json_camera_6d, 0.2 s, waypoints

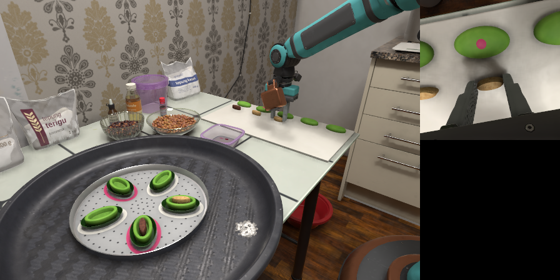R 257 -89 1067, 1 88 47, 79 28 -54, 37. Camera 449, -2 -89 -46
{"arm": {"position": [0.257, -0.089, 1.067], "rotation": [0.610, -0.376, 0.697, 0.792, 0.276, -0.544], "gripper": 0.037}}

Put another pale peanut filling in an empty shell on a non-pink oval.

{"arm": {"position": [0.257, -0.101, 1.060], "rotation": [0.610, -0.377, 0.697, 0.792, 0.277, -0.544], "gripper": 0.034}}
